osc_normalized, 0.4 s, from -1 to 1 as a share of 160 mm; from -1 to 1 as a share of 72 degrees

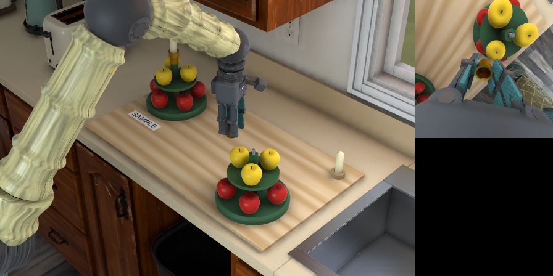R 727 -369 1123, 1 0 -100, -99 -16 -1, 30. Camera -479 -1105 2112, 67 45 -59, 55 -84 -2

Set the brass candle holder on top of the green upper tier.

[-0.123, -0.416, 0.075, 0.001, 0.002, 0.157, 1.00]
